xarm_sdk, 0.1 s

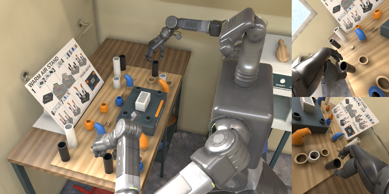R 447 -535 119, 0 0 -100, 76 65 0, 44, tips 15 17 125, 24 76 126, 6 76 126, -10 40 66, -21 39 60. L 438 157 118, 0 0 -100, -100 9 0, 44, tips 15 -17 125, 24 -76 126, 7 -77 125, -10 -40 67, -21 -39 60. Base. Camera 90 770 1009, 23 -72 -65, -95 -31 0
right.set_servo_cartesian([447.1, -535.0, 119.1, 179.9, 0.0, 130.7])
right.set_gripper_position(391)
right.move_thumb(15.2, 17.2, 124.5)
right.move_index(23.6, 76.3, 125.6)
right.move_middle(6.2, 76.5, 125.6)
right.move_ring(-10.1, 40.1, 66.5)
right.move_little(-21.2, 38.9, 59.6)
left.set_servo_cartesian([438.1, 157.4, 118.1, 179.9, 0.1, -94.9])
left.set_gripper_position(388)
left.move_thumb(15.1, -17.5, 124.5)
left.move_index(23.7, -76.1, 125.6)
left.move_middle(6.6, -76.5, 125.5)
left.move_ring(-10.0, -40.0, 66.6)
left.move_little(-21.4, -38.7, 59.9)
base.move(0.0, 0.0, 0.0)

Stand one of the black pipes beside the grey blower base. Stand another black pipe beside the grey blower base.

right.set_servo_cartesian([447.3, -535.0, 100.7, 179.9, 0.0, 130.6])
right.set_gripper_position(356)
right.move_thumb(15.3, 20.2, 124.5)
right.move_index(23.6, 73.3, 125.6)
right.move_middle(6.2, 73.5, 125.6)
right.move_ring(-10.2, 40.2, 66.6)
right.move_little(-20.3, 38.9, 59.6)
left.set_servo_cartesian([438.2, 157.4, 99.4, 179.9, 0.1, -94.9])
left.set_gripper_position(352)
left.move_thumb(15.1, -20.5, 124.5)
left.move_index(23.7, -73.1, 125.6)
left.move_middle(6.6, -73.5, 125.5)
left.move_ring(-10.1, -40.0, 66.8)
left.move_little(-20.8, -38.8, 60.1)
base.move(-0.2, -0.1, 0.0)
